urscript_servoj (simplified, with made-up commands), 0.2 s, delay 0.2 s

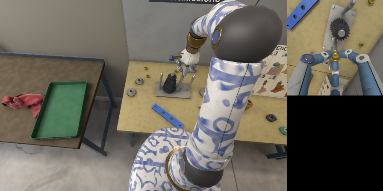R joints -6 25 -7 102 3 53 10, 513 5 879, 0 -1 -100, 98 -20 0, 20, tips 0 -16 146, 15 9 146, -17 10 146. Torso joints 445. Base. Camera 7 159 1453, 50 6 -86, 12 -99 0
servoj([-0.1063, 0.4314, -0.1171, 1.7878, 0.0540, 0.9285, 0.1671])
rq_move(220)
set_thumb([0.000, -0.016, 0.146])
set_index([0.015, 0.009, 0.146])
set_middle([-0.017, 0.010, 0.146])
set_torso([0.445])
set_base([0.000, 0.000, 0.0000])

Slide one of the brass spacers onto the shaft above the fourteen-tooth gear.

servoj([-0.1250, 0.4694, -0.1230, 1.7902, 0.0322, 0.9084, 0.1942])
rq_move(247)
set_thumb([0.000, -0.008, 0.143])
set_index([0.005, 0.003, 0.141])
set_middle([-0.008, 0.004, 0.142])
set_base([0.000, 0.000, -0.0002])
